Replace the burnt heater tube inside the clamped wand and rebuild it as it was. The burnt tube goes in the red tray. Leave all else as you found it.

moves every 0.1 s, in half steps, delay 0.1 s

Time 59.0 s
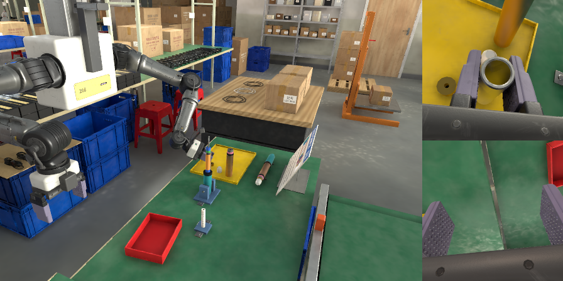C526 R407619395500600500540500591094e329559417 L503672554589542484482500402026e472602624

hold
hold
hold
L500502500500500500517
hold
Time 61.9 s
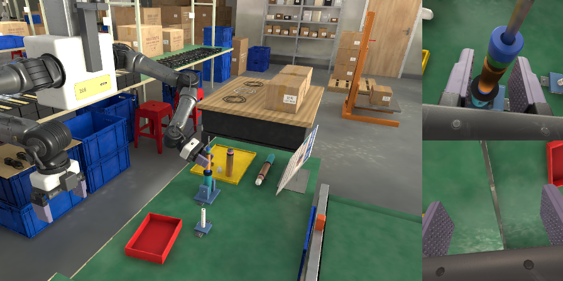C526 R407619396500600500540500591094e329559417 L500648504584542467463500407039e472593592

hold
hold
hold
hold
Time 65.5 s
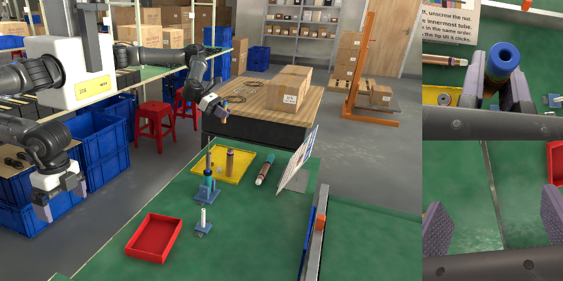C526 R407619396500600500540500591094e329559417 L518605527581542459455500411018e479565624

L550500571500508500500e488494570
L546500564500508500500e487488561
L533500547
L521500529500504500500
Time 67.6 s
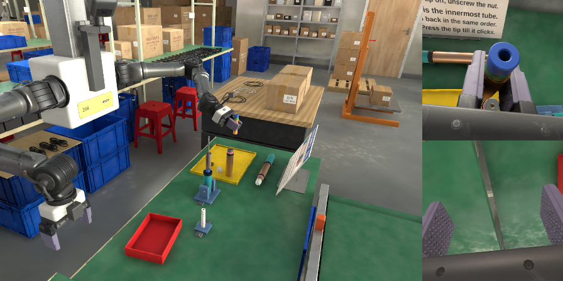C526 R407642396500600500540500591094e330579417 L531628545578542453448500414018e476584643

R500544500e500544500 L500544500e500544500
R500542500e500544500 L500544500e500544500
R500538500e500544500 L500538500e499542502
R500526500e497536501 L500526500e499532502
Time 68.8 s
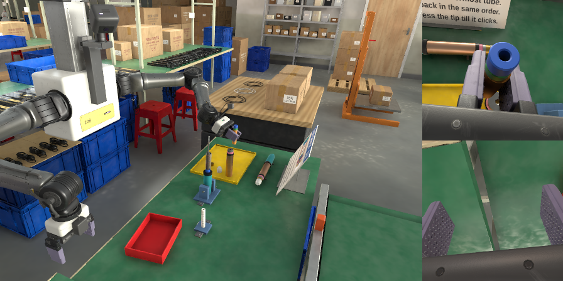C526 R408653397498600501536500593094e330593417 L531639545578542453448500414018e476598643

R547486586504440522500
R554484601502430528460
R556482605499426529460e601466512
R558482606495426528466e607458521
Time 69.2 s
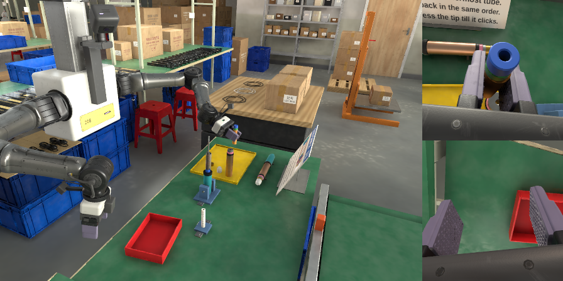C526 R418650415482598498494500600068e343589417 L531639545578542453448500414018e476598643

R559480604492426529500
R560480603489426526500
R561482601486426524500
R563482602481426521500e612466556
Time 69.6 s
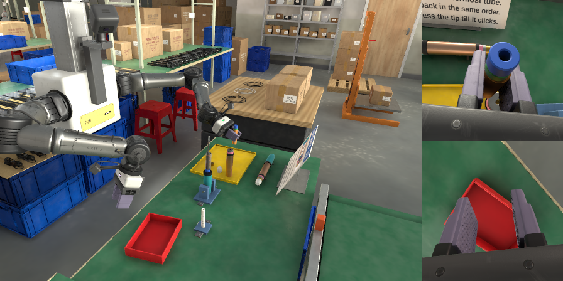C526 R430646437469592478443500582039e366582423 L531639545578542453448500414018e476598643

R564480601479426520500e610464566
R567478600477426516500e604466575
R569480601475426512500e596470579
R569480601473424508500e588474583
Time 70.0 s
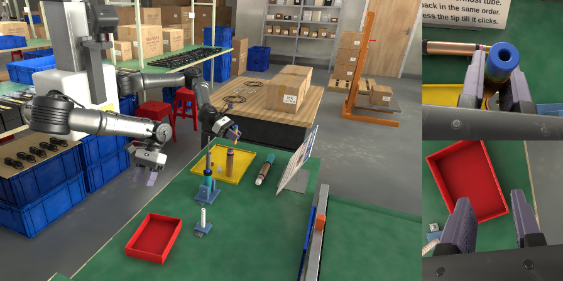C526 R444642458477582448408500540039e389575436 L531639545578542453448500414018e476598643

R570480602472424505500e579472589
R572480603473426501500
R572478606471426497500
R574478607471426492500 L500500500
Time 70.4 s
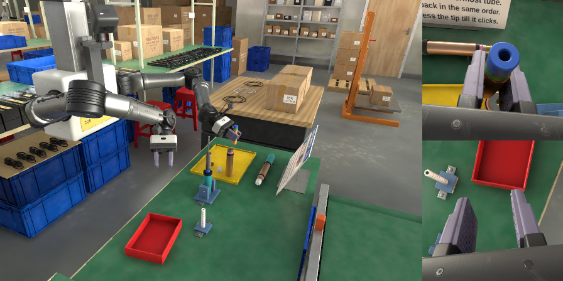C526 R461637483515567427402500480039e410568459 L531639545578542453448500414018e476598643

R574478610474426489500e541476585
R574478610476426486500e531476578
R575478606478428482500e525482569
R576488580484438484500e519494547
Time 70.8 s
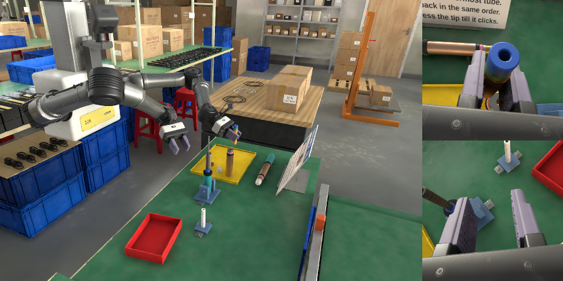C526 R474633503553552433422500438039e416564472 L531639545578542453448500414018e476598643

R577496546489454488500
R579508501494474491500
R576518468498490496500
R560520459501498498500
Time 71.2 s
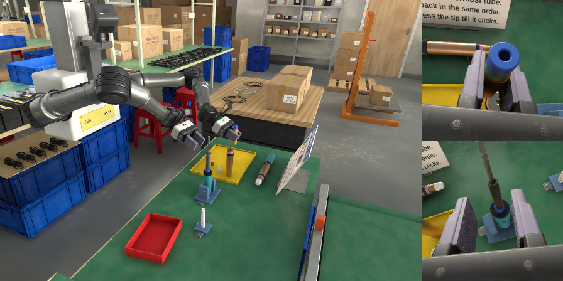C526 R490633511574542448443499418039e419565479 L531639545578542453448500414018e476598643

R541514465
R519508479
R507502490
hold
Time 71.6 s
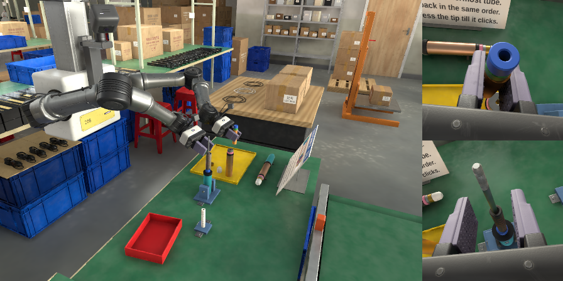C526 R498635506575542448443500418039e420570477 L531639545578542453448500414018e476598643

hold
R502510497500500500494
R503522495
R505534493e508534491
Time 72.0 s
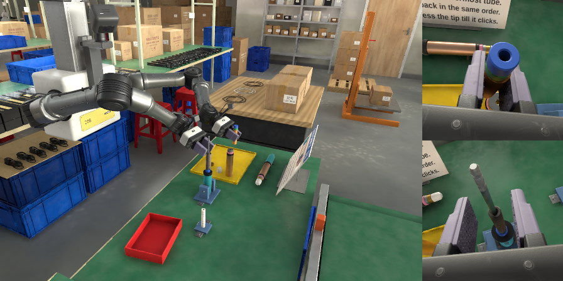C526 R498637505574542448443500418039e420570477 L531639545578542453448500414018e476598643

R505540493e509548484
R505536493e506540487
R506528495500500500477e505526496
R504514498
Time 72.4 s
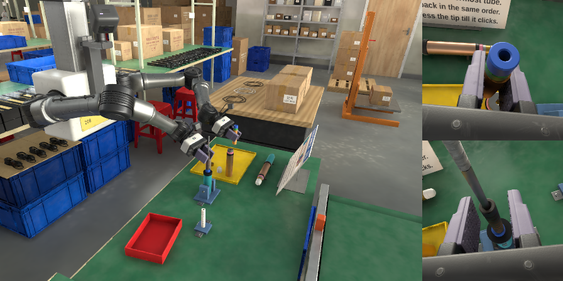C526 R499644504574542448443500418028e422578475 L531639545578542453448500414018e476598643

hold
R500500500
R499498497
R498486499
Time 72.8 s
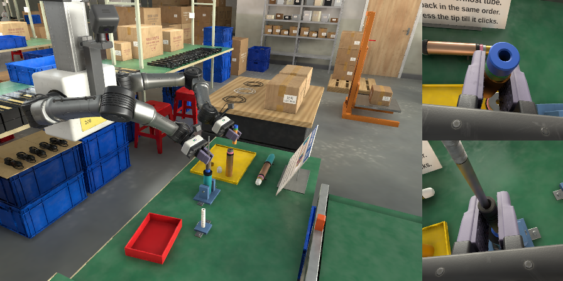C526 R499645504574542448443500418013e423579475 L531639545578542453448500414018e476598643

R498466499
R499434497
R499406497
R499386497
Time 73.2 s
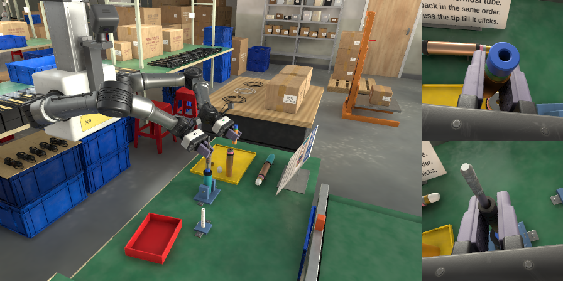C526 R499636504574542448443500418013e421575474 L531639545578542453448500414018e476598643

R499380497e467428494
R499382497e465430498
R499392497e468440500
R499420497
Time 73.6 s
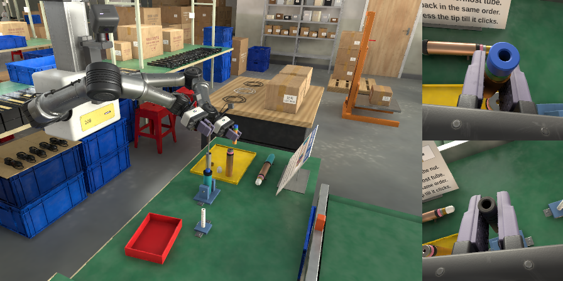C526 R499612504574542448443500418013e414561473 L531639545578542453448500414018e476598643

R498448499
R499478502
hold
R502500501
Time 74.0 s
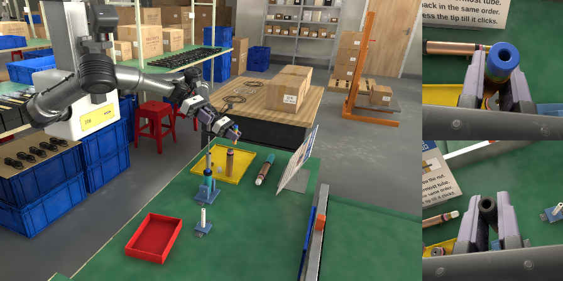C526 R499602503574542448443500418013e411554473 L531639545578542453448500414018e476598643

hold
hold
hold
R492500487502502504500
R479502471506504509500
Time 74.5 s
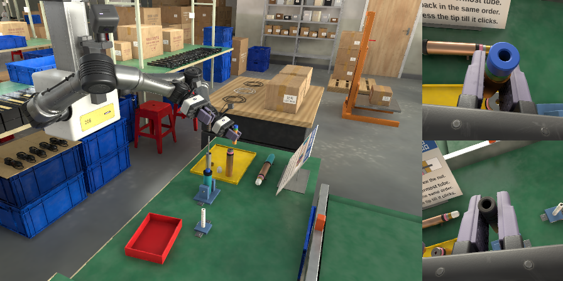C526 R499602503574543448443500418013e411555473 L531639545578542453448500414018e476598643

R459504440513508516500
R445512418518512523500
R441528410524516529500e449504426
R441550417526516533500e456516433
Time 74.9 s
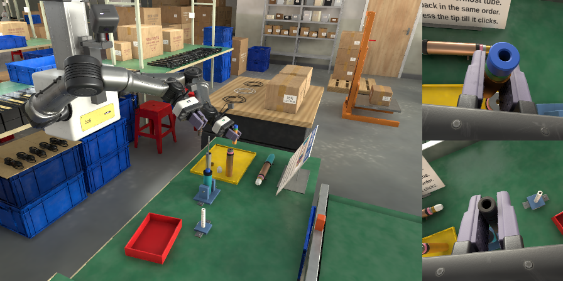C526 R490604490564557449437501422013e404554463 L531639545577542453448500414018e476598643

R445572425529518532500e466532437
R447592432530518533500e473546440
R451598434533520533500
R450598436535520534500
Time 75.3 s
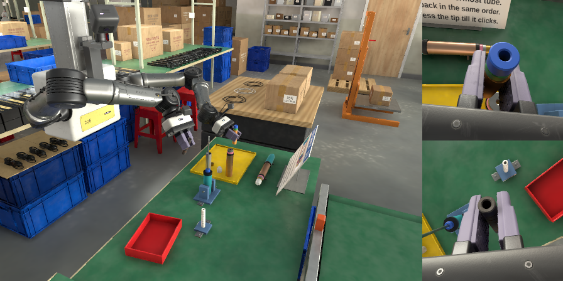C526 R479620475542580457428500431013e396560449 L531639545578542453448500414018e476598643

R450598436536518532500
R450598436536518530500
R450598436538520526500e467562453
R448596437538520526500e468564458
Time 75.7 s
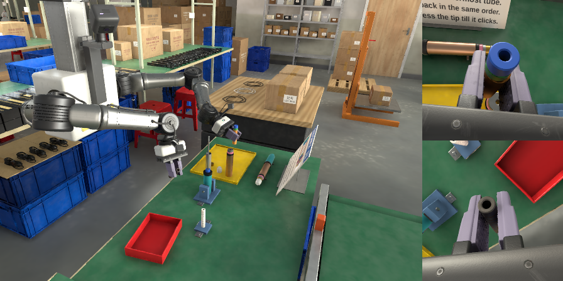C526 R468641461517596476419500441013e391574437 L531639545577542453448500414018e476598643

R450594439539518525500e466566462
R452594440540518523500e470570467
R457592446537518521500
R464592453530514516500
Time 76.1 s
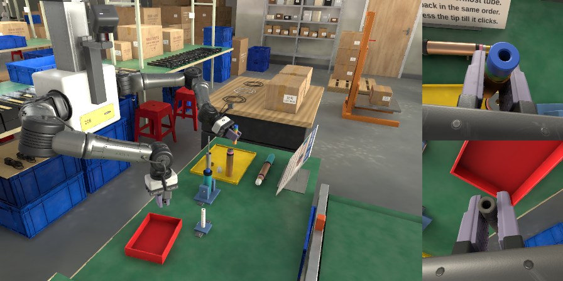C526 R458660448498600504412500453013e383587429 L531639545578542453448500414018e476598643

R477594470520508509500
R487594484511506505500e504552501
R495580497e514538507
R500560500
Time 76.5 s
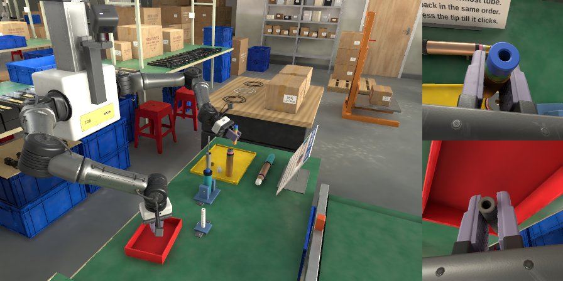C526 R453680443492598517409500459013e382601427 L531640545578542453448500414018e476598643

R501538498
R501524498
R500510500
R499506502
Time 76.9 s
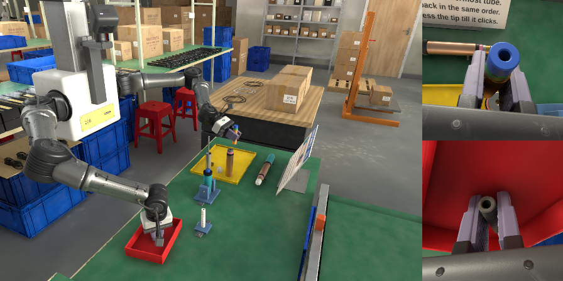C526 R453687443492598518409500459013e384606428 L531639545578542453448500414018e476598643

hold
R499504502
R499504502500500500511
hold
hold
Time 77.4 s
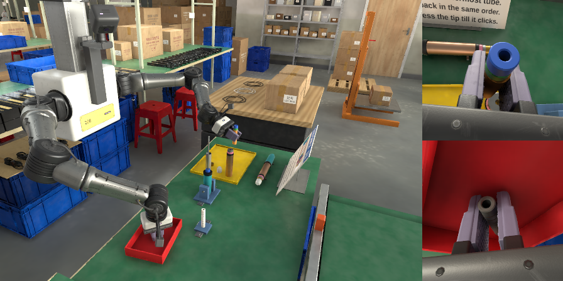C526 R453687443492598518409500459013e384606428 L531639545578542453448500414018e476598643

hold
hold
hold
R500498500
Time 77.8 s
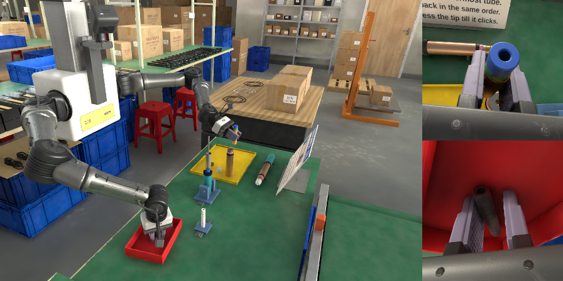C526 R453688443492598518409500459024e384606429 L531639545578542453448500414018e476598643

R500482500
R500458500
R500422500
R503398499497498498515e484442491
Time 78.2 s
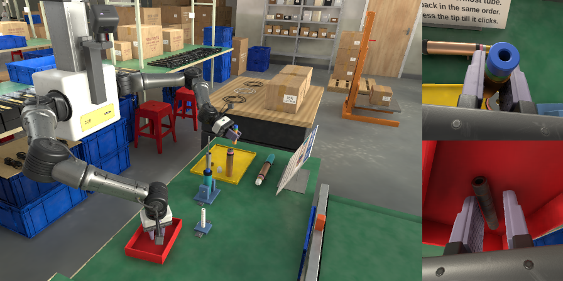C526 R453682443492598518409500459024e382602427 L531639545578542453448500414018e476598643

R518402503484486491500e497436501
R534426507470472484500e512440511
R554458513456458472500e525458517
R567482515449450462500
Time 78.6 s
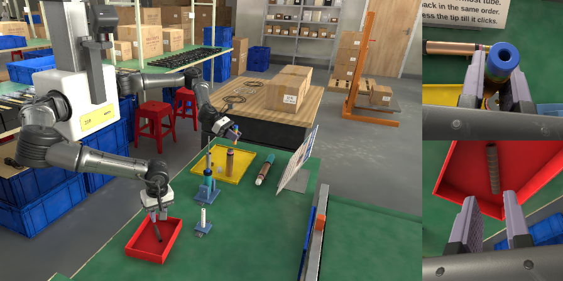C526 R457665443497600506413501450029e382592428 L531639545578542453448500414018e476598643

R572496519447446454500
R574496520452444447500
R576494524458444442500
R577494526463446438500
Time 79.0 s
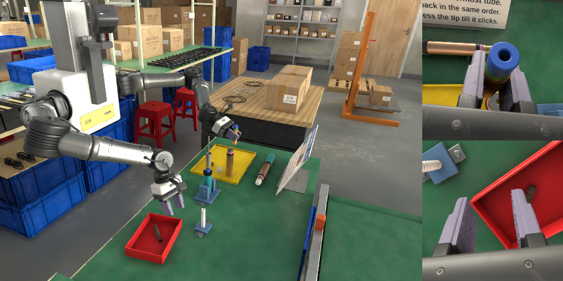C526 R471662447533591475439500421039e386588431 L531639545578542453448500414018e476598643

R576492531471444433500
R572492533478444434500e475600480 Le500498500
R558492525486454444500e465616480
R539496515491468457500
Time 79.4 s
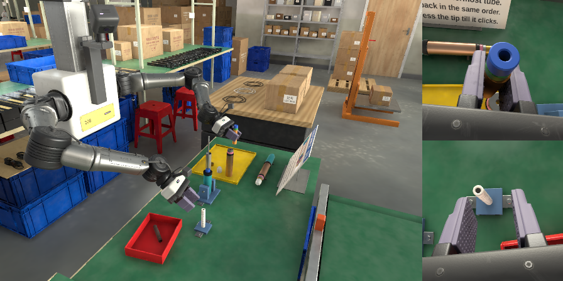C526 R487660453578560480475501403039e385599429 L531639545578542453448500414018e476598643

R521496508495484475500
R507502500500494490500
hold
hold
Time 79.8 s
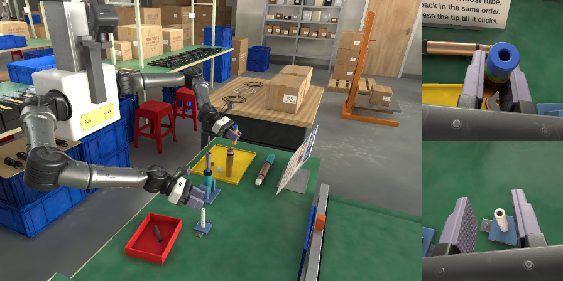C526 R493660456590542491490500401039e382612428 L531639545578542453448500414018e476597643

hold
R501500498
R504506498500500500494
R507516497
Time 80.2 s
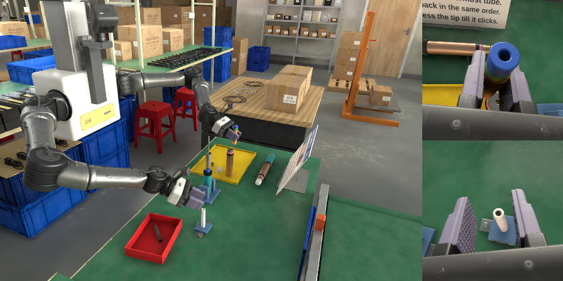C526 R493660455590542491490500401039e381612428 L531639545578542453448500414018e476597643

R509530497
R512544496
R512552496
R509548497
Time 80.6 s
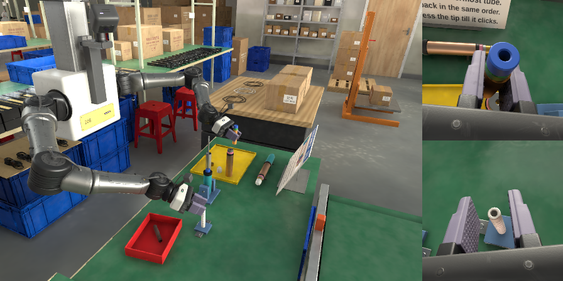C526 R495667455590542491490500401033e383616429 L531639545578542453448500414018e476597643

R506540499
R503532499
R503522499
R503510499
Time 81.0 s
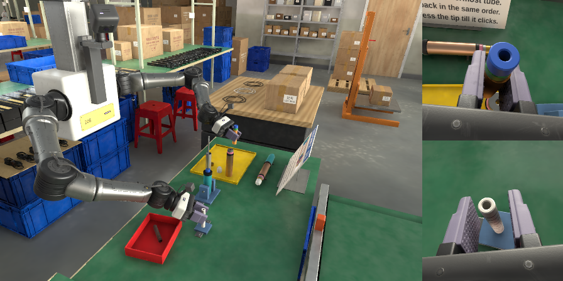C526 R496675454590542491490500401033e384623432 L531639545578542453448500414018e476597643

hold
hold
R500500500500500500477
hold
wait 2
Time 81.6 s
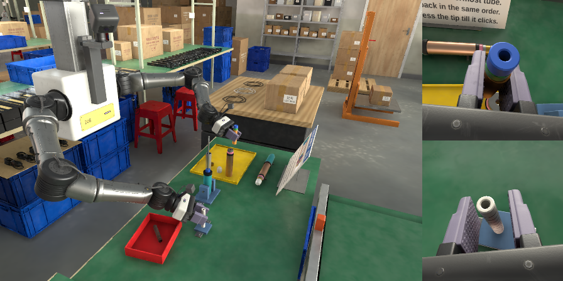C526 R497676454590542491490500401033e385624432 L531639545578542453448500414018e476597643

hold
hold
hold
hold
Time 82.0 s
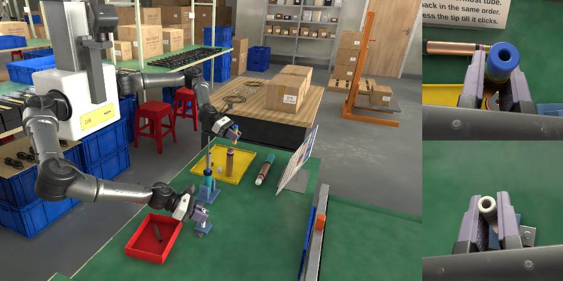C526 R497676454590542491490500401013e385624432 L531639545578542453448500414018e476597643

R500492500
R500476500
R500452500
R501428498
R501424498
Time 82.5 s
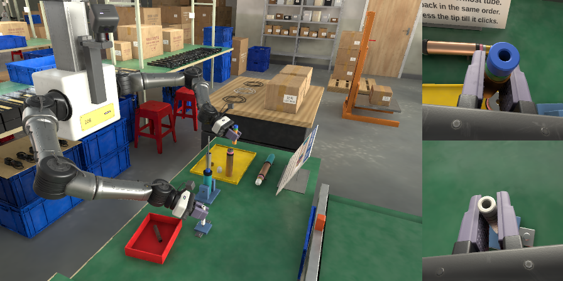C526 R496671454590542491490500401013e384620431 L531639545578542453448500414018e476597643

R500440500
R499466502
hold
hold
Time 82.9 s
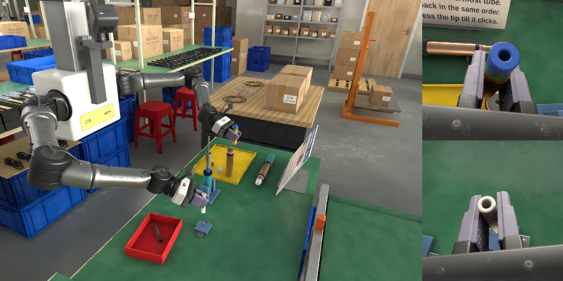C526 R496659454590542491490500401013e384611429 L531639545578542453448500414018e476597643

R500500500
hold
R501492503500502500500
R502476511500506500500
R502450526500510500500
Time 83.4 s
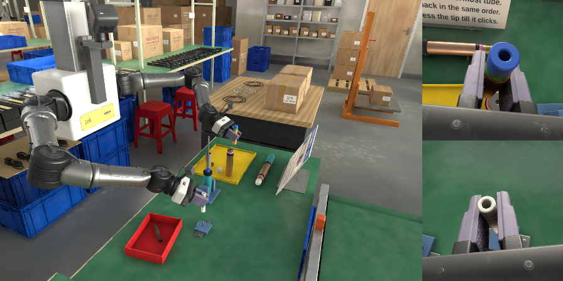C526 R496658454590542490489500401013e384610429 L531639545578542453448500414018e476597643

R504422539500514500500
R505400552500518500500
R504390557500522500500
R503388558500522500500
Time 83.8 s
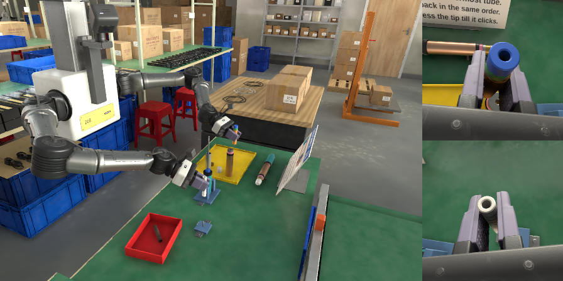C526 R497643462589542482480500402013e388602431 L531639545578542453448500414018e476597643

R504388557500522500500e543428537
R504390557500522500500e544428542
R505388559500522500500
R505404567500522500500
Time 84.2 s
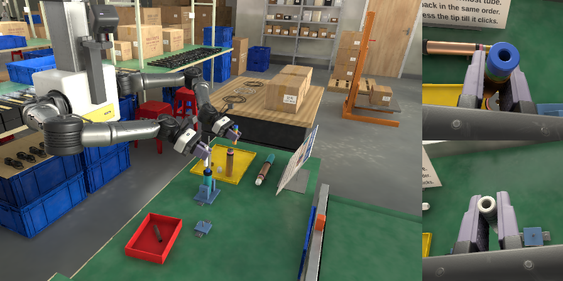C526 R498620474585542468464500407013e396588438 L531639545578542453448500414018e476597643

R504428578500522500500
R506460587500522500500
R505486594500518500500
R506504582498514499500
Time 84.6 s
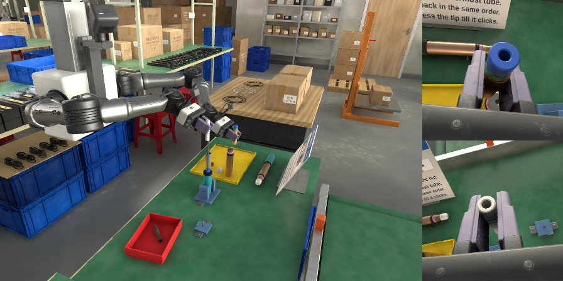C526 R498604490579542455450501413013e407578451 L531639545578542453448500414018e476597643

R504508561498510499500
R502506536500508500500
hold
hold
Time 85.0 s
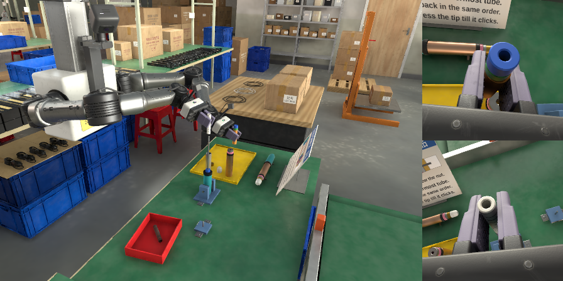C526 R499605504574542448443500418013e416578463 L531639545578542453448500414018e476597643

hold
R500500500
hold
R502508501
R502516501
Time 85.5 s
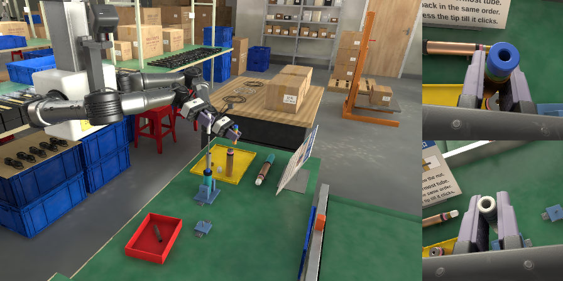C526 R499605504574542448443500418013e416578463 L531639545578542453448500414018e476597643

R502522501
R500520500
R500514500
hold
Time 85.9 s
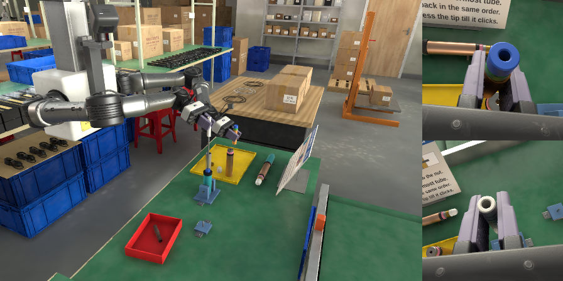C526 R499609504574542448443500418013e416580463 L531639545578542453448500414018e476597643

hold
hold
R500508500
R500522500
R500546500
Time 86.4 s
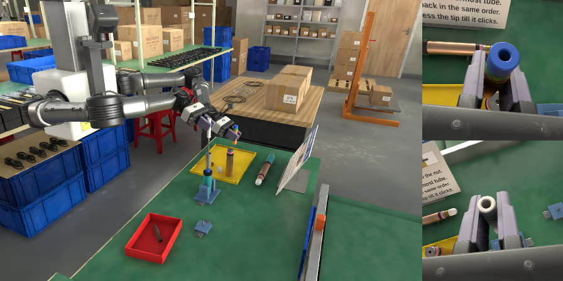C526 R500610504574542448443500418013e417581463 L531639545578542453448500414018e476597643

R500568500e508528503
R500584500e509538504
R500590500
R500592500
